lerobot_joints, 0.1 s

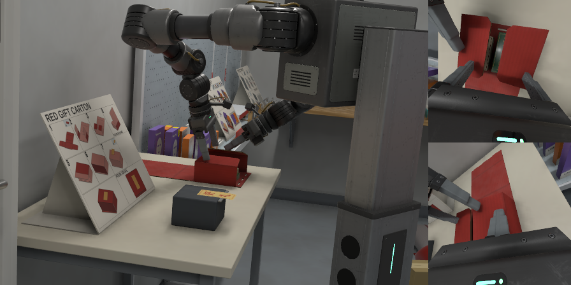R joints 64 25 -111 113 0 -44 101, 469 28 84, 48 64 -60, 58 -75 -33, 0. L joints 88 30 -115 111 -49 -1 23, 435 133 93, -9 -31 -95, -59 78 -20, 106. Torso joints 849. Base. Camera -1063 1398 506, 75 -64 -20, -64 -77 7
{"right_j1.pos": 64.2, "right_j2.pos": 25.1, "right_j3.pos": -110.9, "right_j4.pos": 113.0, "right_j5.pos": -0.2, "right_j6.pos": -44.1, "right_j7.pos": 100.6, "right_grip.pos": 0, "left_j1.pos": 88.4, "left_j2.pos": 30.3, "left_j3.pos": -115.3, "left_j4.pos": 111.3, "left_j5.pos": -49.3, "left_j6.pos": -1.4, "left_j7.pos": 23.0, "left_grip.pos": 97, "t1.pos": 849.1, "forward.pos": 0.0, "left.pos": 0.0, "turn_left.pos": 0.0}

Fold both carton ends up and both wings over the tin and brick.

{"right_j1.pos": 64.5, "right_j2.pos": 25.6, "right_j3.pos": -110.8, "right_j4.pos": 113.0, "right_j5.pos": -0.6, "right_j6.pos": -43.7, "right_j7.pos": 100.8, "right_grip.pos": 0, "left_j1.pos": 88.8, "left_j2.pos": 26.8, "left_j3.pos": -115.9, "left_j4.pos": 108.3, "left_j5.pos": -52.4, "left_j6.pos": 1.0, "left_j7.pos": 25.7, "left_grip.pos": 97, "t1.pos": 849.0, "forward.pos": 0.1, "left.pos": 0.0, "turn_left.pos": 0.0}
